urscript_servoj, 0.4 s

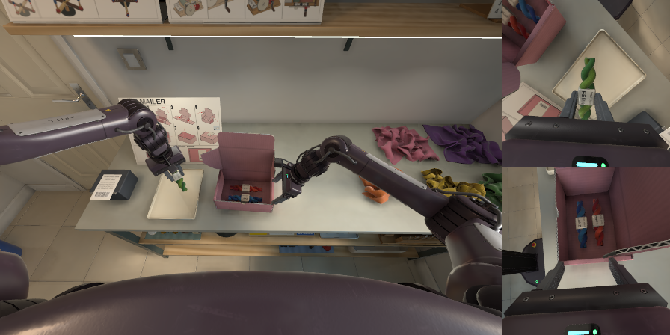R joints 45 44 -61 95 -67 -11 40, 458 -94 940, 4 46 -89, 100 -8 0, 84. L joints 92 51 -112 91 -68 1 -14, 503 286 979, 3 -1 -100, -58 82 -3, 31. Torso joints 860. Base. Head 0 54. Camera 124 0 1561, 58 0 -81, 0 -100 0
servoj([0.7890, 0.7629, -1.0684, 1.6655, -1.1755, -0.1911, 0.7008]) # right
rq_move(60) # right
servoj([1.6129, 0.8832, -1.9592, 1.5892, -1.1820, 0.0119, -0.2503]) # left
rq_move(182) # left
set_torso([0.860])
set_base([0.000, 0.000, 0.0000])
set_head([-0.0001, 0.9507])

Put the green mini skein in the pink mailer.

servoj([0.7811, 0.7530, -1.0829, 1.6493, -1.1599, -0.2138, 0.6898]) # right
servoj([1.5737, 0.8215, -1.8743, 1.6713, -1.2271, -0.0492, 0.1845]) # left
rq_move(189) # left
set_base([0.000, 0.000, 0.0003])
